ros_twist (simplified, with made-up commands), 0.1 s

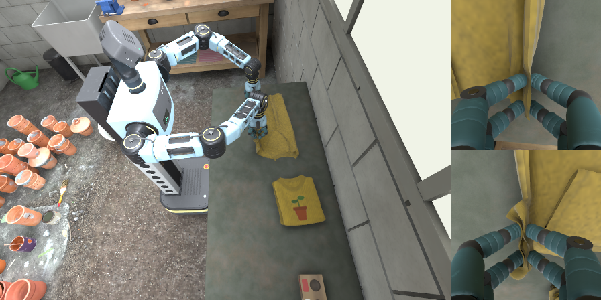R 528 -12 873, 0 -17 -99, 100 -5 1, 0, tips 19 -10 128, 19 6 127, -19 8 128, -19 -8 128. L 519 269 839, 1 0 -100, -99 -12 -1, 0, tips 19 10 129, 19 -6 128, -19 -8 129, -19 8 129. Base. Camera 471 -634 1805, -10 50 -86, 99 1 -11

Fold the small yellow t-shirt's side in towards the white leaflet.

right_twist: {linear: {x: 0.070, y: 0.004, z: 0.009}, angular: {x: 0.04, y: -0.13, z: 0.37}}
right_gripper: {position: 0.000}
right_thumb: {thumb_x: 0.000, thumb_y: 0.000, thumb_z: 0.000}
right_index: {index_x: 0.000, index_y: 0.000, index_z: 0.000}
right_middle: {middle_x: 0.000, middle_y: 0.000, middle_z: 0.000}
right_ring: {ring_x: 0.000, ring_y: 0.000, ring_z: 0.000}
left_twist: {linear: {x: 0.016, y: 0.002, z: 0.009}, angular: {x: 0.00, y: 0.00, z: 0.00}}
left_gripper: {position: 0.000}
left_thumb: {thumb_x: 0.000, thumb_y: 0.000, thumb_z: 0.000}
left_index: {index_x: 0.000, index_y: 0.000, index_z: 0.000}
left_middle: {middle_x: 0.000, middle_y: 0.000, middle_z: 0.000}
left_ring: {ring_x: 0.000, ring_y: 0.000, ring_z: 0.000}
cmd_vel: {linear: {x: 0.000, y: 0.000}, angular: {z: 0.00}}
